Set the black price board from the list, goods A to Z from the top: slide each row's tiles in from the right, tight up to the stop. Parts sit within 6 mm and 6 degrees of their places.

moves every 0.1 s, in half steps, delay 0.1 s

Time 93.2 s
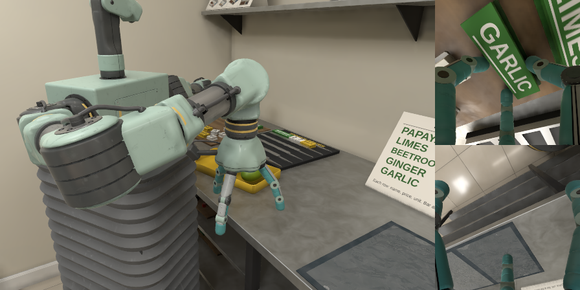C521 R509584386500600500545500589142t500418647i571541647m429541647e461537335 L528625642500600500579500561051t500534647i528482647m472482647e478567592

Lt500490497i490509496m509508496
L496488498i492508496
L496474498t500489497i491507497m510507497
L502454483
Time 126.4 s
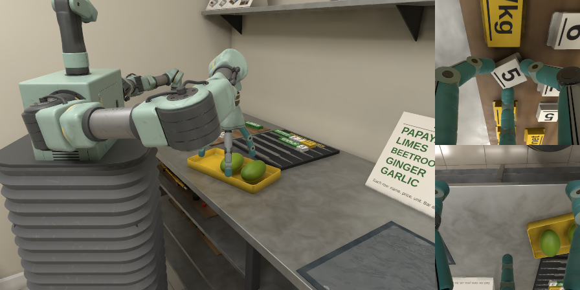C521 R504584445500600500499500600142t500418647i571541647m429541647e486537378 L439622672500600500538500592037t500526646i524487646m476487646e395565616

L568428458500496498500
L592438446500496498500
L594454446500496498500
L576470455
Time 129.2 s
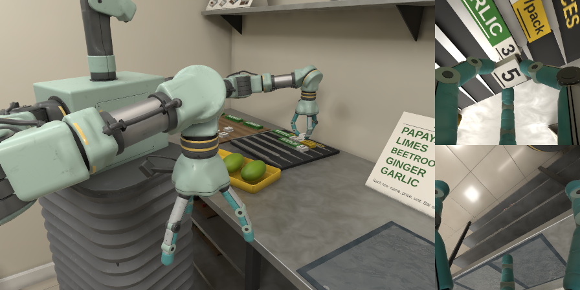C521 R490584364500600500562500579142t500418647i571541647m429541647e434537323 L590608560500600500586500551037t500526646i523487646m476487646e519557561

hold
hold
hold
hold
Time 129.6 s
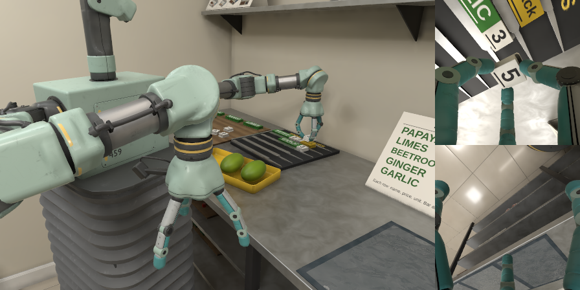C521 R489584363500600500562500578142t500418647i571541647m429541647e433537322 L591608558500600500586500550037t500525646i523487646m476486646e520557560

hold
hold
hold
hold
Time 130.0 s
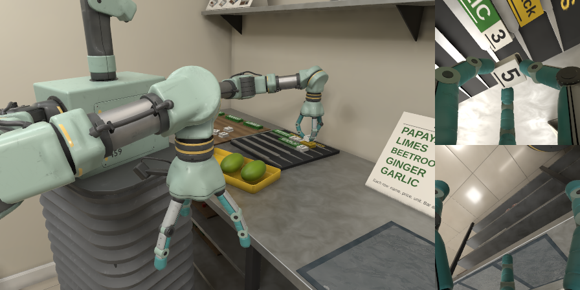C521 R489584363500600500562500578142t500418647i571541647m429541647e433537322 L591608558500600500587499550037t500525646i523487646m476486646e520557560

L497496497
L507498483
L519502463500498500500
L533506441500496500500
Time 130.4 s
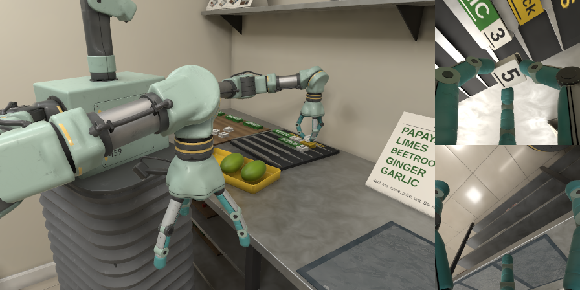C521 R489584363500600500562500578142t500418647i571541647m429541647e433537323 L592609556500600500586500550037t500525646i523487646m476486646e522555558

L541512429500494500500
L538516435500494500500
L527516452498494499500
L511510475
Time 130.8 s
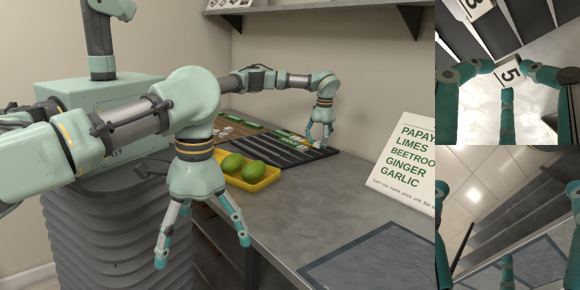C521 R489584363500600500562500578142t500418647i571541647m429541647e433537323 L599611546499600501585500553037t500525646i523487646m476486646e528548553

L501502490498498499500
hold
hold
hold
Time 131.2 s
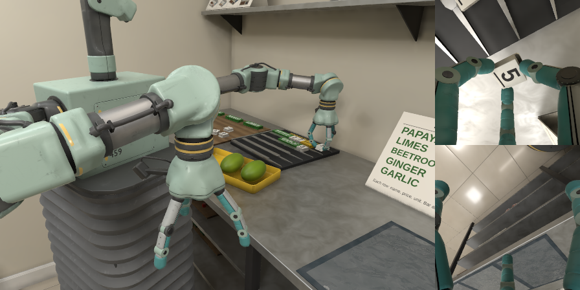C521 R489584363500600500562500578142t500418647i571541647m429541647e433537323 L600613544500600500584500554037t500525646i523487646m476486646e530547550

L496514502
L495532506e505496491
L492546509i488504496e508498491
R497498500 L491540511e507496492
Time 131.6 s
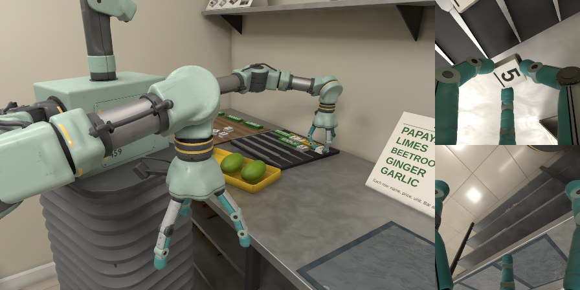C521 R489584363500600500562500578142t500418647i571541647m429541647e433537323 L600617544500600500584500554037t500525646i523487646m476486646e530547550

L491530511
L489516512
L484506518
L478500526
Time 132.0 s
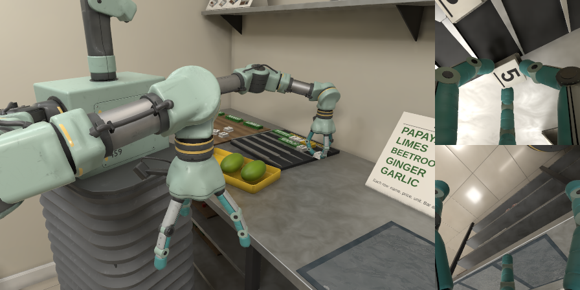C521 R489584363500600500562500578142t500418647i571541647m429541647e433537323 L599622546500600500584500554037t500525646i523486646m476486646e530548550

L475498531
L476496530
L482496521
hold
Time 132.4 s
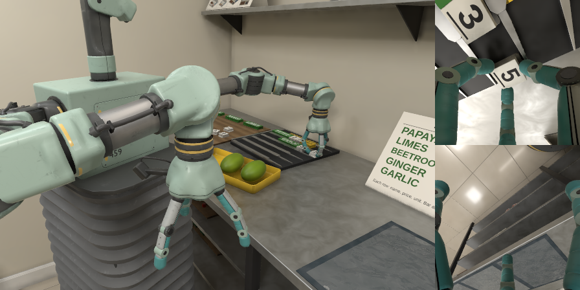C521 R489584363500600500562500578142t500418647i571541647m429541647e433537323 L596623551500600500584500554037t500525646i523486646m476486646e526552555

hold
hold
L494492500503500500500t500495498i491503497m509503497
L494492500t500498499i497501499m503501499
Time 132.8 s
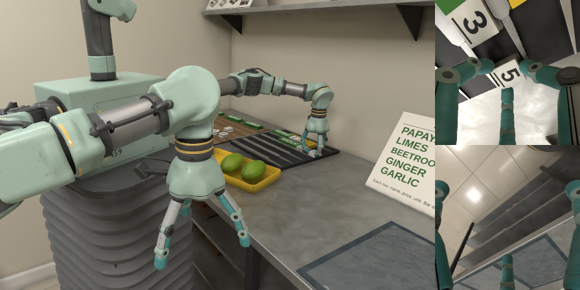C521 R489584363500600500562500578142t500418647i571541647m429541647e433537323 L596623552500600500584500554037t500525646i523486646m476486646e526552555

L494490498506500500500t500501500i501500500m499500500
L494490495508500499500t500502500i502499500m498499500
L495486490518500500500t500503500i503498500m498499500
L496482489531500501500t500504500i503498500m497498500
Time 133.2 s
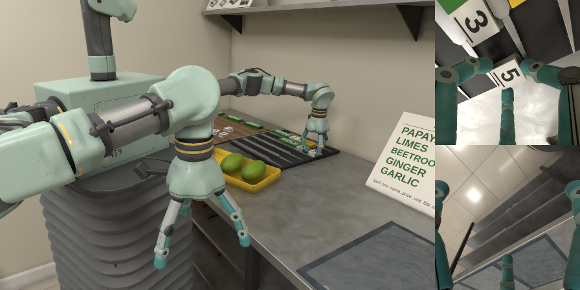C521 R489584363500600500562500578142t500418647i571541647m429541647e433537323 L596622551500600505584497554042t500527646i526485646m474485646e526551555

L499480483541500502500t500506500i504498500m496497500
L502482483544500501500t500506501m497498500
L508488491533500502500m498499500
L516494503
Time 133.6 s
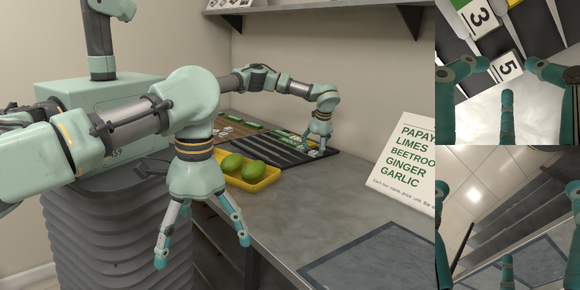C521 R489584363500600500562500578142t500418647i571541647m429541647e433537323 L597619549499596529584485552052t500534646i529483646m470483646e531545549

L515498516
L509500526
L491498540
L476498548
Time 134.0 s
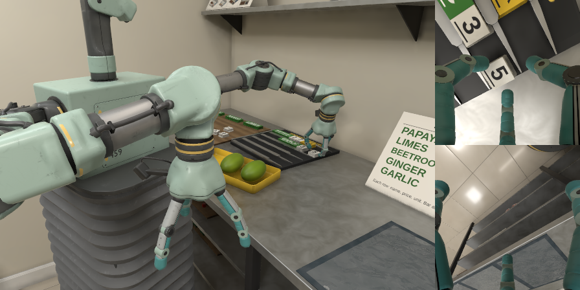C521 R489584363500600500562500578142t500418647i571541647m429541647e433537323 L599620553498595531584485552053t500534647i530483646m470483646e533544547

L465496555501500498500
L461496554
L460496555
L462496552e459572538
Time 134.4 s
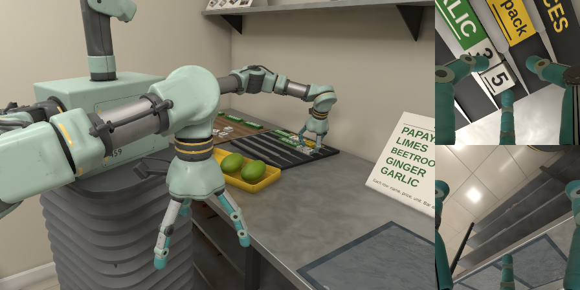C521 R489584363500600500562500578142t500418647i571541647m429541647e433537323 L595620562499595531584484551053t500534647i530483646m470483646e527549553

L467496543e469558526
L474494530
L485492511
L495484496499500502500
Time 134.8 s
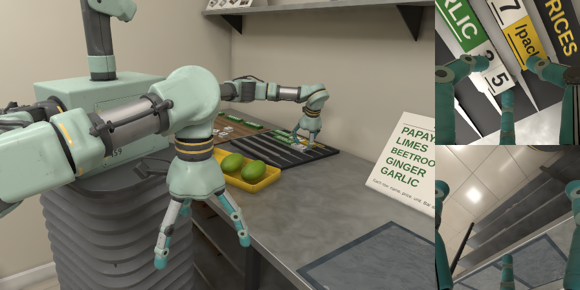C521 R489584363500600500562500578142t500418647i571541647m429541647e433537323 L590620569499595531584484552053t500534647i530483646m470483646e520561559

L501472493487500499500
L497462500473504500500
L484450518459518501500
L475442534453534502500
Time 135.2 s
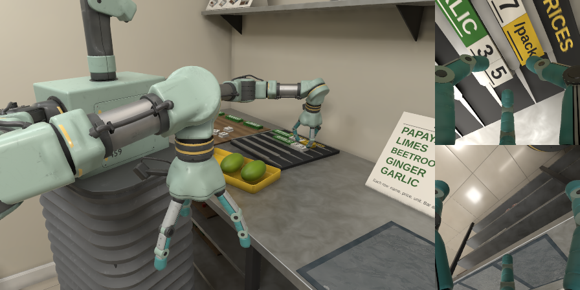C521 R489584363500600500562500578142t500418647i571541647m429541647e433537323 L590615568499598519586491551053t500535647i530483646m470483646e520560559

L470448543462540501500
L472462542476536500500
L479480527492524501500
L488490511499512502500
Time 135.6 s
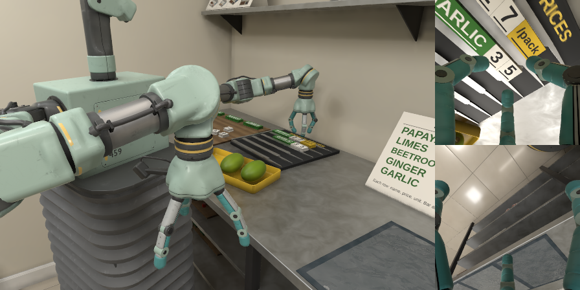C521 R489584363500600500562500578142t500418647i571541647m429541647e433537323 L586608575501600500595499532053t500535647i530483646m470483646e518561561

hold
L496496499
hold
hold
B497499507
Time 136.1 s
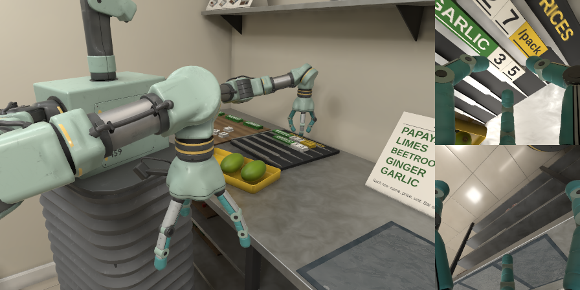C521 R489584363500600500562500578142t500418647i571541647m429541647e433537322 L586608575500600501595500531053t500535647i530483646m470483646e518561561

B492496520
B486493536
B481491549
B476489561
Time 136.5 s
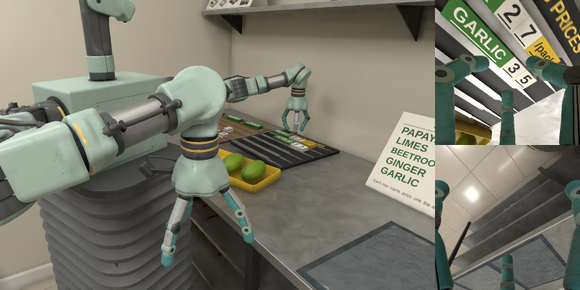C521 R492585368500600500557500582142t500418647i571541647m429541647e438537325 L575608586500600501593500537053t500535647i530483646m470483646e503561570

B472487570
B470485577
B469484580
B469483581
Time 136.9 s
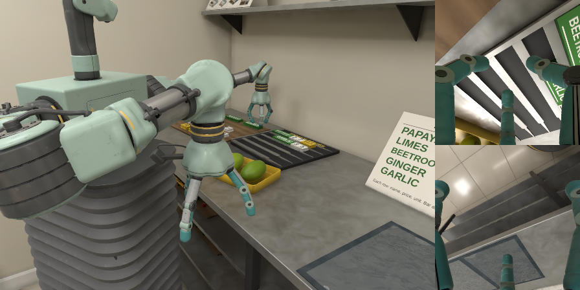C521 R494584387500600500540500592142t500418647i571541647m429541647e451537334 L533608616500600500584500554053t500535647i530483646m470483646e465561587

B470484578
B473486572
B476488563
B480490552
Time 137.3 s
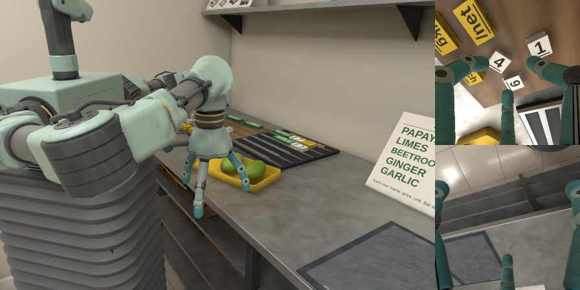C521 R493584405500600500520500598142t500418647i571541647m429541647e463537344 L484608638500600501571499570053t500535647i530483646m470483646e426561595

B485493538
B491496523
hold
hold
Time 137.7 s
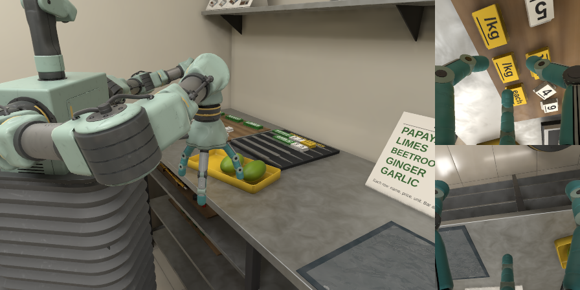C521 R492584413500600500511500599142t500418647i571541647m429541647e466537349 L460608644500600501564499577053t500535647i530483646m470483646e410561596

L499496498
hold
hold
hold
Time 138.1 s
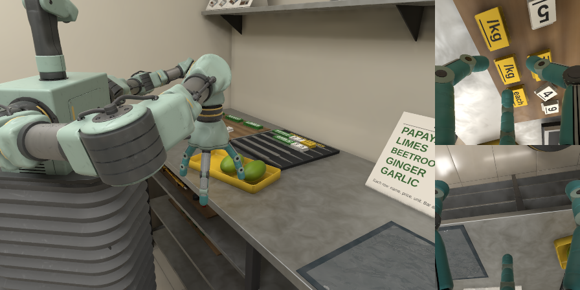C521 R493585413500600500511500599142t500418647i571541647m429541647e466537349 L461608644500600501564500577053t500535647i530483646m470483646e410561596

hold
hold
hold
hold
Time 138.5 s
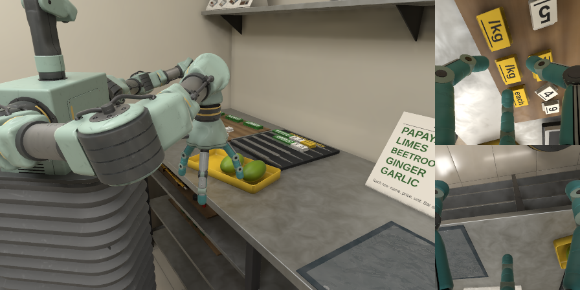C521 R492584413500600500511500599142t500418647i571541647m429541647e466537349 L461608644500600501564500577053t500535647i530483646m470483646e410561596

hold
L472502512500510500500t500503500i503498500m498499500
L450508527500522500500t500504500i504498500m496498500e486500502
L439520533498532501500t500504500e479498500
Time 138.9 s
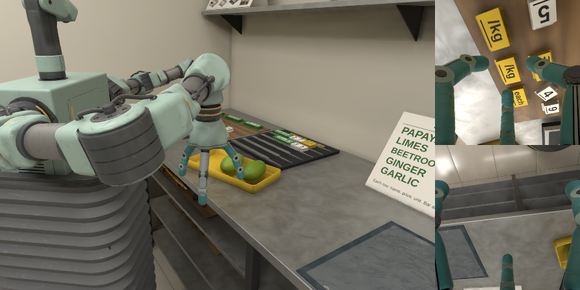C521 R492584413500600500511500599142t500418647i571541647m429541647e466537349 L459608646500600501566500575056t500536647i531482646m469482646e409561596

L452524527500536500500i502499500e484498501
L470520513500526500500
L487508504
L496500499500504500500
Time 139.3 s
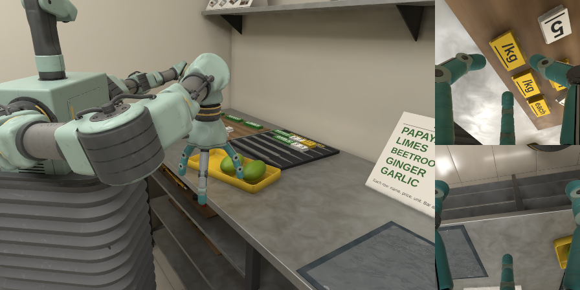C521 R492584413500600500511500599142t500418647i571541647m429541647e466537349 L451612650500600500579500561062t500539647i533481646m466481646e407562596

hold
L497496497
L495498497
L493518498
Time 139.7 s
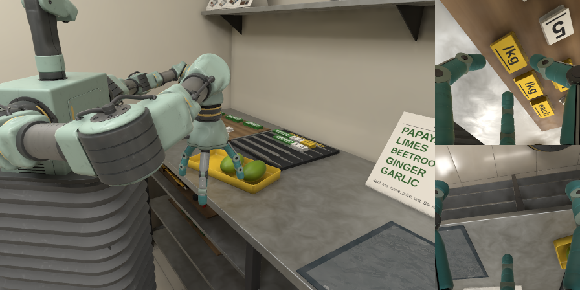C521 R492584413500600500511500599142t500418647i571541647m429541647e466537349 L452613650500600500580500561062t500539647i533481646m466481646e407561596

L491538498
L489554499
L491552498
L494540500
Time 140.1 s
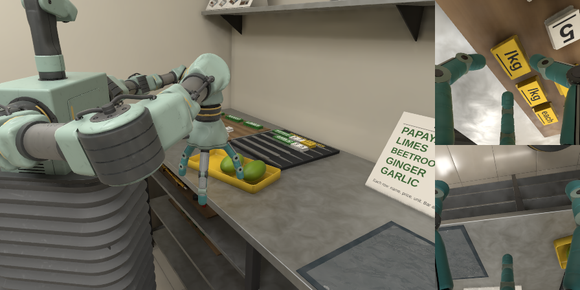C521 R492584413500600500511500599142t500418647i571541647m429541647e466537349 L450620651500600500580500561062t500539647i533481646m466481646e406565596

L495526497
L495512497
L497504497
hold
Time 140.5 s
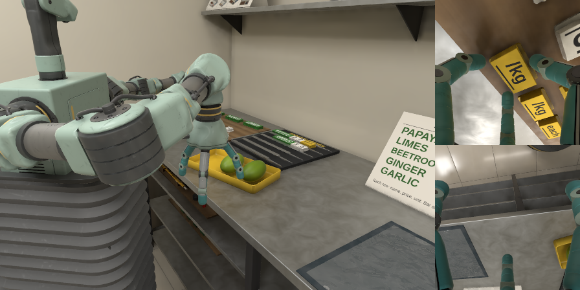C521 R492584413500600500511500599142t500418647i571541647m429541647e466537349 L450625651500600500580500561062t500539647i533481646m466481646e406566596

hold
hold
Lt500496500i497502500m504502500
Lt500488500i490506500m510506500
Lt500494500i496502500m505502500
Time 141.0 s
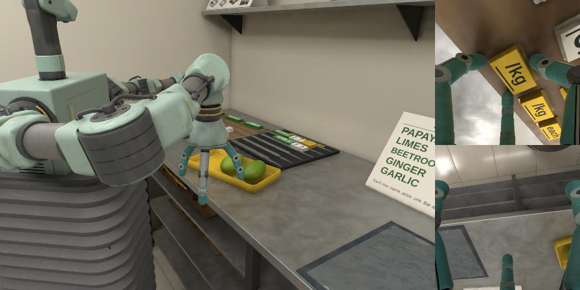C521 R492584413500600500511500599142t500418647i571541647m429541647e466537349 L450625651500600500579500561058t500537647i532482646m468482646e406566596

Lt500496499i494503499m506503499
Lt500494497i493505497m509506496
Lt500491497i490506497m511508496
L497492497m510507496
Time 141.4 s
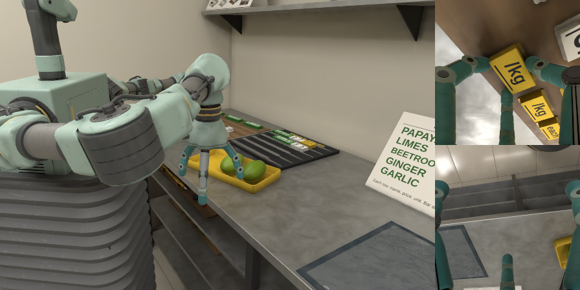C521 R492584413500600500511500599142t500418647i571541647m429541647e466537349 L450625651500600500579500561049t500533646i528484646m471483647e406566596

L497480497t500492498
L499464496499498498500i497504498m509508496
L505442490499492498500i498503499
L520428482499482498500
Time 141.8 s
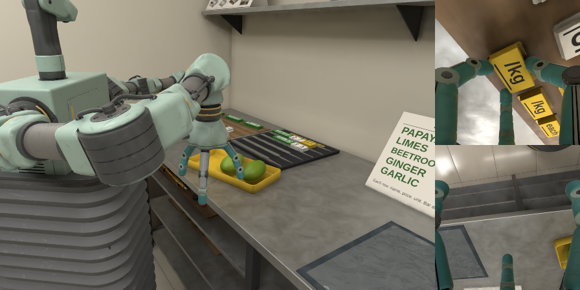C521 R492584413500600500511500599142t500418647i571541647m429541647e466537349 L450623651500600500579500561045t500532646i522486645m473482646e406565596

L546424466500470500500t500491497i499503499m507510496
L569432452500460500500
L575450451500464500500
L562470457500472500500
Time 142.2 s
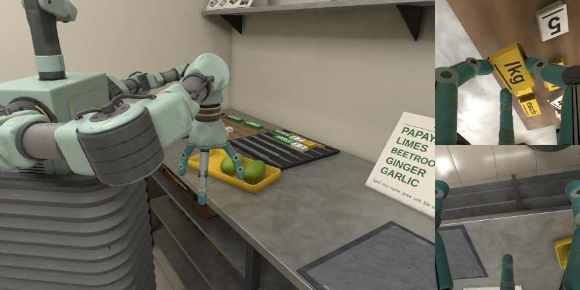C521 R492584413500600500511500599142t500418647i571541647m429541647e466537349 L459610645500600500567500575045t500532646i523486645m473482646e410560596

L536486473500484500500t500492498m507511497
L514492485
hold
hold
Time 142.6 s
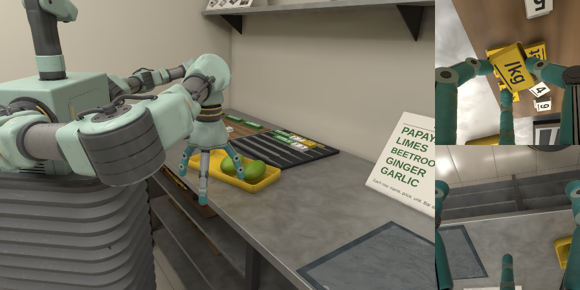C521 R492584413500600500511500599142t500418647i571541647m429541647e466537349 L466608641500600500559500581045t500533646i523486645m473483646e412558596

Li500504500m507511496
hold
B502501493
B504503482
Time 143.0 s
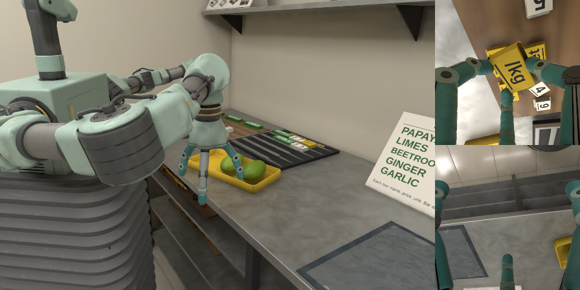C521 R492584413500600500511500599142t500418647i571541647m429541647e466537349 L466608641500600500559500581045t500533646i523486645m473483646e413558596

B508505468
Li501503499 B511507455
B515509443
B517510433
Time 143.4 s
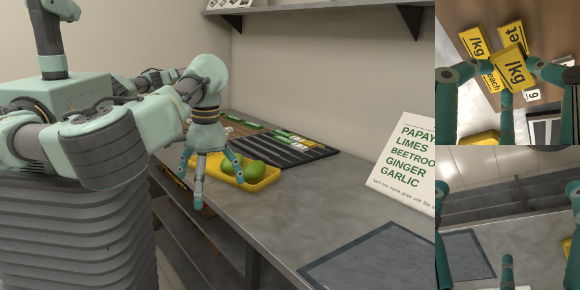C521 R491584405500600500521500598142t500418647i571541647m429541647e458537342 L487608634501600500566500575045t500533646i523486645m473483646e433558594

B519511426
Lt500491497i501503500m505509497 B520511420
B521512417
B521512416
